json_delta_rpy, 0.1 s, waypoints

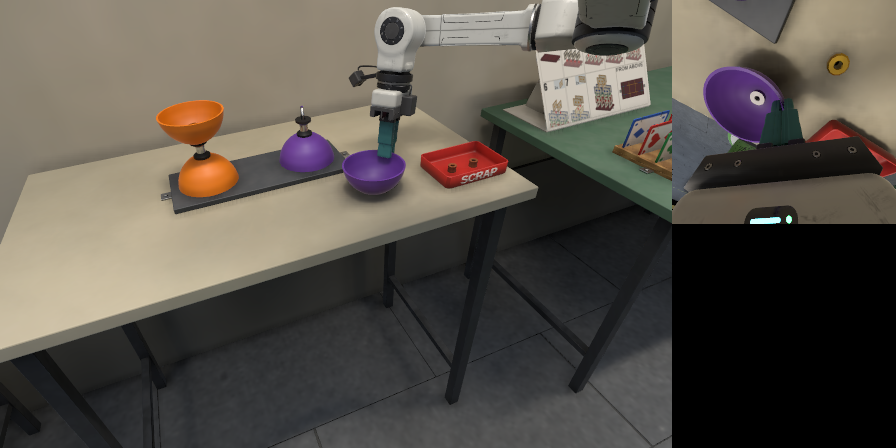R 694 -20 61, -14 17 -98, 62 -75 -22, 4. Base. Camera 20 346 461, 74 -27 -61, -38 -93 -5

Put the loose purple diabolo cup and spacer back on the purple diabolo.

{"arm": {"position": {"x": 13.4, "y": 7.5, "z": 33.9}, "rotation": {"roll": -0.1, "pitch": -0.5, "yaw": 0.0}, "grip": 0.00}}
